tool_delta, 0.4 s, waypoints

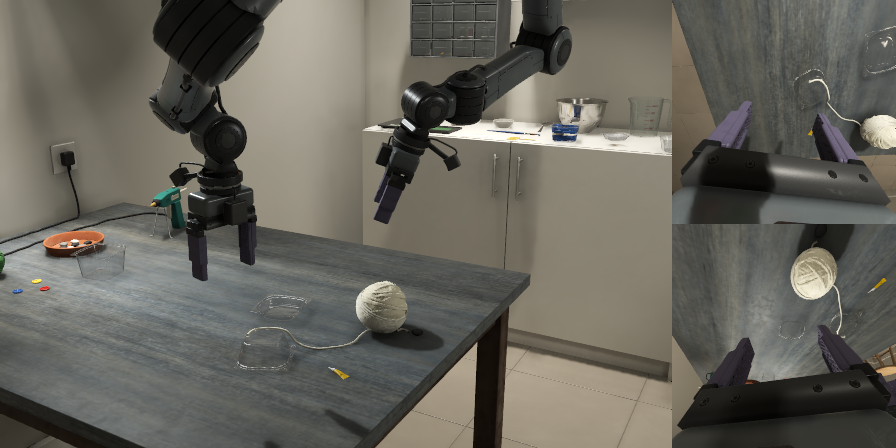R 82 365 1327, -36 93 10, -6 9 -99, 88. L -187 394 1098, -2 100 4, 70 -1 71, 84. Base. Camera 592, 0 29 96, 100 2 0

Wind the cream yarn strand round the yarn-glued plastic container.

R555537518509491422500 L500524525500499524500 B500500500
